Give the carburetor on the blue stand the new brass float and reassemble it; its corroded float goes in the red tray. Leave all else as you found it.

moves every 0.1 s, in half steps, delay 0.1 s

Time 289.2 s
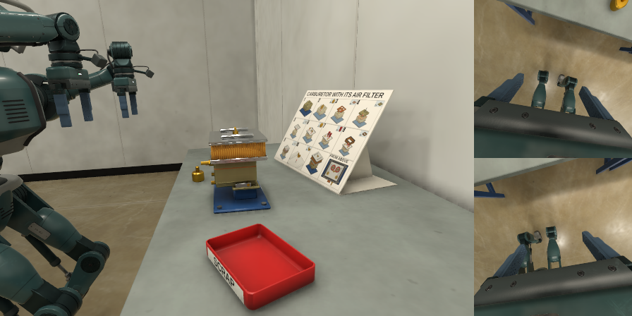C515 R402517422500600500509500400110e372474354 L404522500499600500511501401110e373479567

hold
R500494500 L500494500
R500482500e500482500 L500482500e500482500
R500468500e500466500 L500468500e500466500
R500466500e500462500 L500466500e500464500
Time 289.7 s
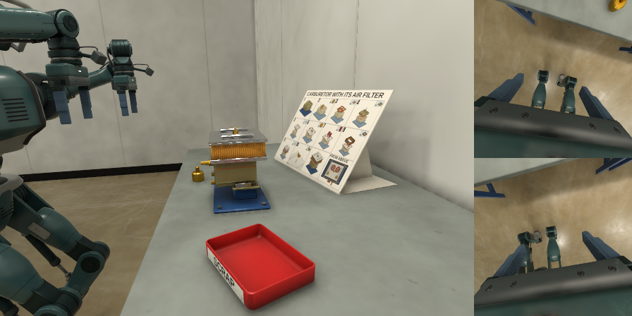C515 R402514422500600500509500400110e372473354 L404519500499600500511500401110e373477567

R500478500e500476500 L500478500e500476500
hold
hold
hold
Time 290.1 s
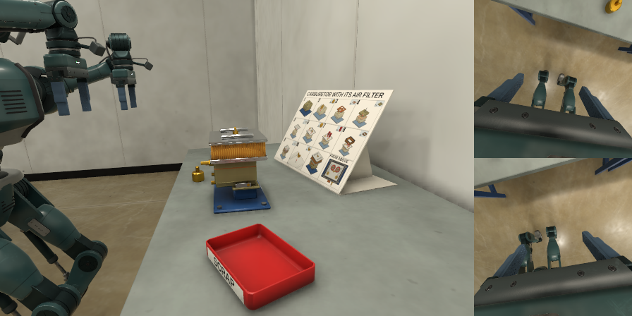C515 R402511422500600500509500400110e372468354 L404515500499600501511501401110e373472567

hold
hold
B504499500
B513497500
B524494499
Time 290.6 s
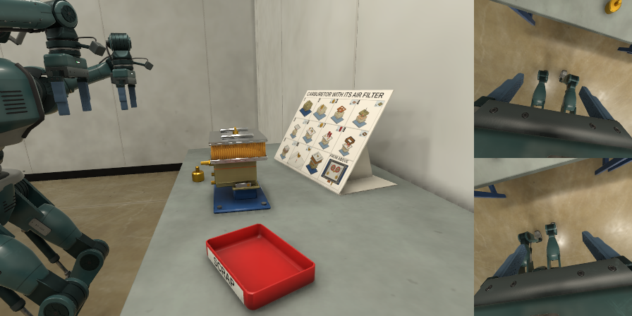C515 R403510422501600500509500400110e373468354 L405515500500600500511501401110e373472567

B534491499
B542488499
B550486498
B556485498
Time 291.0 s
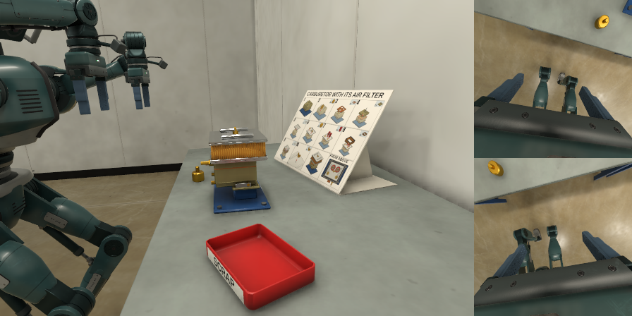C515 R418510419501600500509500400110e386468351 L421515497500600500510501401110e386472564

B561484498
B566483498
B568482498
B568482498
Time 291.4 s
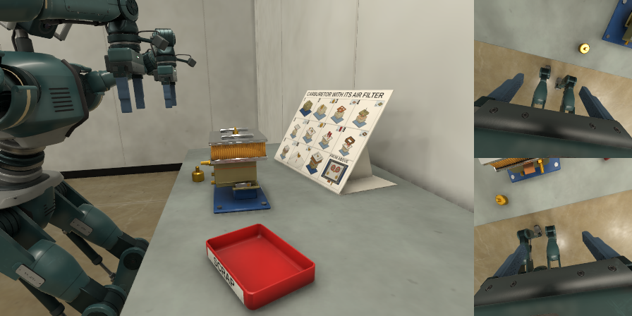C515 R444511414501600500509500400110e411468347 L448515493499600500510501400110e413472560

B567482498
B564483498
B560484498
B553486498
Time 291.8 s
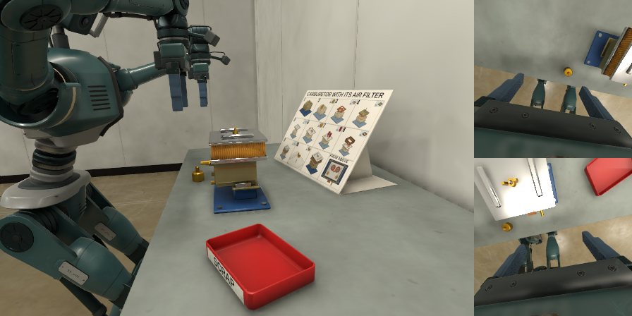C515 R473511409500600500508500400110e439468342 L477515487499600501509501400110e442472554

B546488499
B538490499
B529492499
B519495499
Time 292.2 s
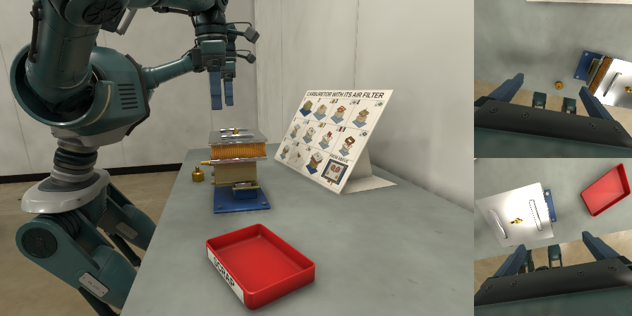C515 R493511405500600500508500400110e462468337 L497515483499600501509501400110e466472550

hold
hold
hold
hold
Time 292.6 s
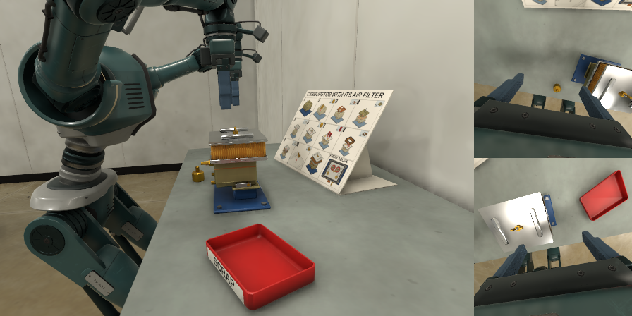C515 R494510404500600500507500400110e464468337 L499515483499600501509501400110e468472550

hold
hold
hold
R505510512500518500460 L490516510500498500460
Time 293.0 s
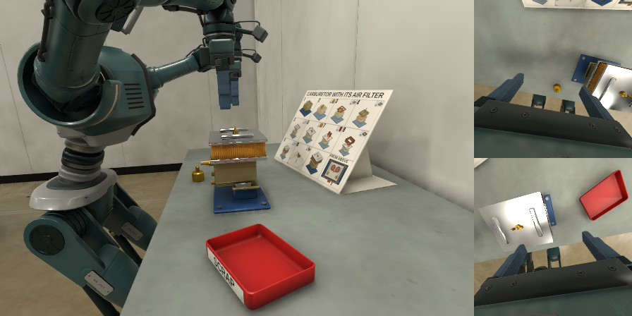C515 R495511404500600500507500400110e464468337 L499515483499600501509501400110e468472550

R512522527500538500460 L481536521500496500460
R520538543500564500460 L471558537499492498460
R526548557500584500460e538486546 L463570543499490498460
R528554562500594500460e543486555 L465562539500492500460
